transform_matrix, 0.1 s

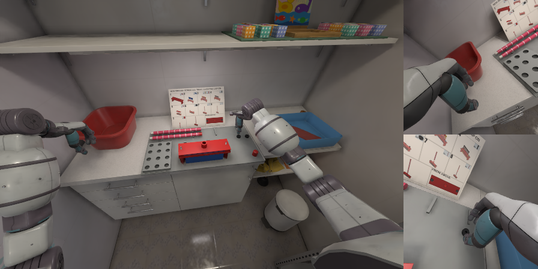R 777 -354 973, -1 0 -100, 96 -26 -1, 42, tips 22 26 153, 30 89 155, 6 88 155. L 616 459 1091, -1 0 -100, -100 1 1, 43, tips 21 -26 153, 30 -89 155, 6 -90 154. Base. Head -8 42. Camera 115 -12 1552, 73 -10 -67, -14 -99 0
right matrix: 0.265 0.964 -0.012 0.777 0.964 -0.265 -0.001 -0.354 -0.004 -0.012 -1.000 0.973; gripper: 0.042; thumb: 0.022 0.026 0.153; index: 0.030 0.089 0.155; middle: 0.006 0.088 0.155
left matrix: -0.009 -1.000 -0.008 0.616 -1.000 0.009 0.004 0.459 -0.004 0.008 -1.000 1.091; gripper: 0.043; thumb: 0.021 -0.026 0.153; index: 0.030 -0.089 0.155; middle: 0.006 -0.090 0.154
base: 0.000 0.000 0.000
head: -0.138 0.735

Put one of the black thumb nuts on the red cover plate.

right matrix: 0.271 0.963 -0.003 0.787 0.963 -0.271 -0.002 -0.367 -0.003 -0.002 -1.000 0.944; thumb: 0.021 0.027 0.154
left thumb: 0.022 -0.026 0.153; middle: 0.006 -0.089 0.154
